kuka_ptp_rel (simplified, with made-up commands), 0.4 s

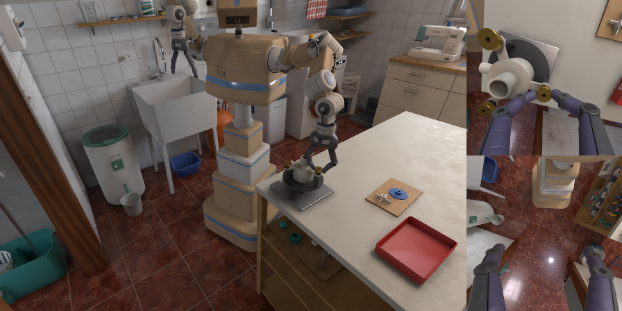R joints 147 0 -108 82 -84 58 76, 337 -83 385, 0 0 -100, 0 100 0, 126, tips 0 -74 146, 0 74 147. L joints -52 130 17 63 -59 38 7, 389 603 150, 0 0 -100, 4 100 0, 21, tips 0 19 145, 0 -19 146. Torso joints 516. Base. Camera 1150 822 702, -66 -52 -55, -60 80 -5

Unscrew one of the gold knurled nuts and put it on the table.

R: PTP_REL {A1 -0.23, A2 0.15, A3 0.14, A4 0.23, A5 0.10, A6 -0.27, A7 0.24}
L: PTP_REL {A1 -3.19, A2 -1.91, A3 8.42, A4 -3.33, A5 -6.82, A6 -3.39, A7 43.49}
L: GRIP(6.2)
SET_torso({t1 1.1})
